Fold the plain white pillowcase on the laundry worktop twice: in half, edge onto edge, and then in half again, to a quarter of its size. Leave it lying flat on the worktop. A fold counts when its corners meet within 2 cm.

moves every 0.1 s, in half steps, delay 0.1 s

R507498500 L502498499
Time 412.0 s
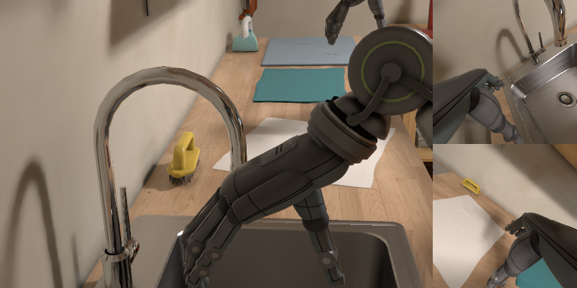C520 R590563625500600500401500514114t518487647i525624648m505625649r485625645l467623622e697496649 L510576379500600500599500486115t518513647i525376648m505376649r485375645l467377622e601568345

R504500495500496500500t500503501i500496501m500496500r500496500l500497501 L508500504501502502500t500497501i500504501m500504500r500504500l500503501
R499506484500492500500t500507501i500493501m500493500r500493500l500495503 L516506513501504504500t500493501i500507501m500507500r500507500l500505503
R493514473500486500500t500510501i500491500m500490500r500490500l500493504 L527510525502506506500t500490501i500509500m500510500r500510500l500507504
R488524458500478500500t500510500i500491500m500490500r500490500 L539516536502508510500t500490500i500509500m500510500r500510500
R482532447500470500500t500510500i500491500m500490500r500490500l501494503 L549520546504510512500t500490500i500509500m500511500r500510500l501506503
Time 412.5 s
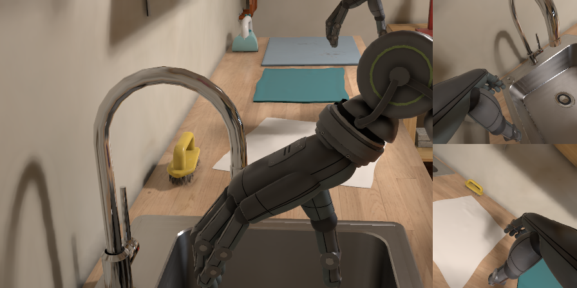C520 R589565623500600500400500510101t518497648i525614649m505615649r485616645l467617626e696506651 L513577381498600500599502484101t518503648i525386649m505385649r485384645l467383626e602570344

R475538432500464500500t500510500i500490500m500490500r500490500l500494502 L558526555504512517500t500490500i500510500m500511500r500510500l500506502
R470542421501460502500t500511500i500489500m500489500r500490500l500493503 L565530562505514518500t500489500i500511500m500511500r500511500l500507503
R464548413501456502500t500511500i500489500m500489500r500489500l500492502 L571534570506516520500t500489500i500511500m500510500r500511500l500508502
R461552405500452500500t500510500i500490500m500489500r500489500l500490501 L574536578508518522500t500490500i500510500m500510500r500511500l500510501
R459554402500450500500t500508500i500496500m500495500r500495500l500490500 L571536585506518520500t500492500i500504500m500505500r500505500l500510500
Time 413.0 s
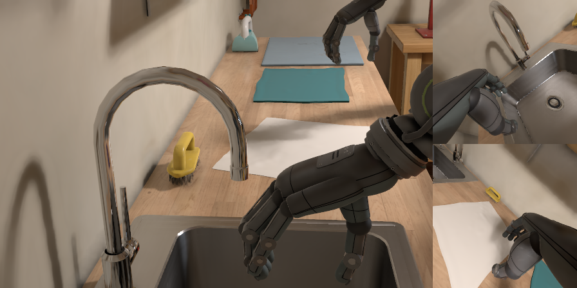C520 R583573610500600500401500485067t518513648i525597649m505598649r485599645l467604630e684540652 L523583393486599503596514476067t518487648i525403649m505402649r485402645l467396630e612578342

R458556400500448500500t500502500i500496500m500496500r500496500l500496500 L564534589505518518500t500498500i500504500m500504500r500504500l500504500
R458556400500448500500t500502500l500497500 L555532591505518514500t500498500l500503500
R459556402500448500500t500504499i500496499m500498499 L548530591504518509500t500496499i500504499m500502499
R462554402500448500500t500499500i500499500m500499500l500500499 L542526592503518505500t500501500i500501500m500501500l501500500
R462554402500448500500t499500500l500499500 L536526597502518503500t499500500l500501500
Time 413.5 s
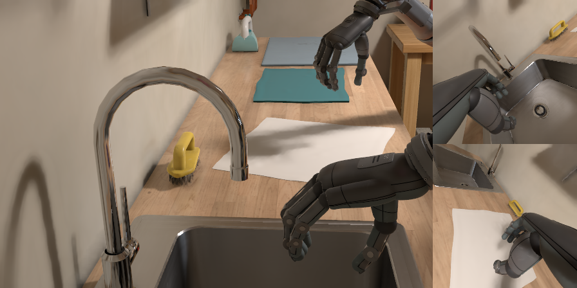C520 R574584591500600500412500452053t518520648i525591649m505592649r485593645l467596630e662572638 L534589411477597508590525465054t518480648i525409649m505408649r485407645l467404630e620592348

R461554405500448500500t500499500i500501500 L530522599502518503500t500501500l500501500
R462554410498448501500 L524522598502518503500
R465554415498450501500 L520520598501518502500
R467556418498452501500 L513520603500518500500
R469560420501456502500 L507520612499520498500
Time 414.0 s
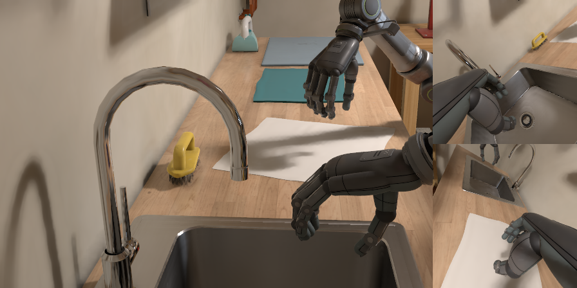C520 R567595574500600500434500425055t518519648i525592649m505592649r485593645l467595630e645591618 L539594430476596512585527455055t518481648i525408649m505408649r485407645l467405630e620607369

R470568421500460500500 L497520626499520496500
R473570429500466500500 L491520631498520494500
R478568440500470500500 L484516625497520495500
R483558454500476500500 L485512608497516495500
R489542466499482503500 L487508582498514497500
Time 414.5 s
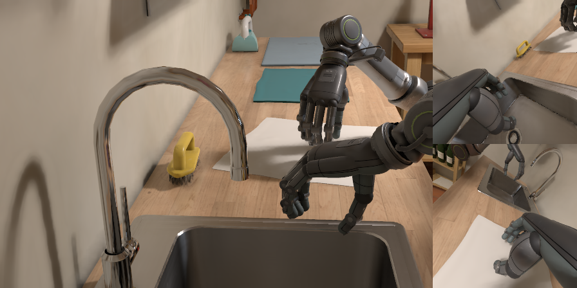C520 R561609560501600500454500411055t518519648i525592649m505592649r485593645l467595630e635602597 L537599453481597514579524444055t518481648i525408649m505408649r485407645l467405630e616616400

R493528476499488503500 L492504555
L496502529
R500506493500496500500
R502500496
hold
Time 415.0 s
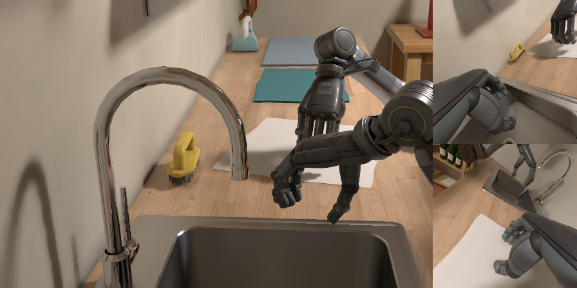C520 R559614556500600500461500408055t518519648i525592649m505592649r485593645l467595630e634606590 L536600463482597514577522440055t518481648i525408649m505408649r485407645l467405630e614616414

hold
hold
hold
R502496499 L503498498
L505496497
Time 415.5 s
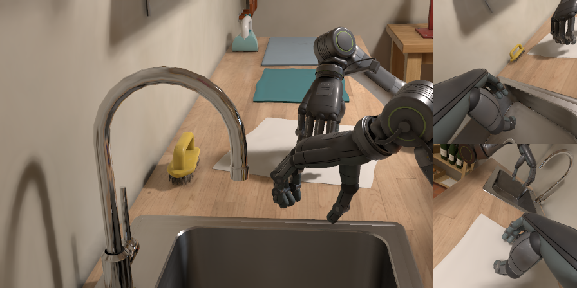C520 R559614556500600500461500408055t518519648i525592649m505592649r485593645l467595630e634606590 L536600463482597514577523440055t518481648i525408649m505408649r485407645l467405630e614616415

hold
R503496498
hold
hold
hold
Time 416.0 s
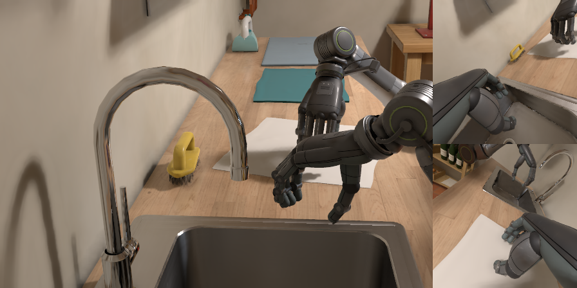C520 R559613556500600500461500408055t518519648i525592649m505592649r485593645l467595630e634605590 L536599462482597514577523440055t518481648i525408649m505408649r485407645l467405630e614616414

R502506499
R502514499
R503522501501502502500
R503526501
R503526501
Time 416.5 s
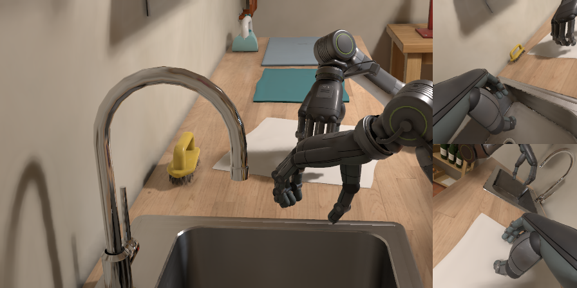C520 R559616556500600500461500408055t518519648i525592649m505592649r485593645l467595630e635606590 L536599462482597514577523440055t518481648i525408649m505408649r485407645l467405630e614616414

R502522499500500500500
R501516497
R501510497
hold
hold
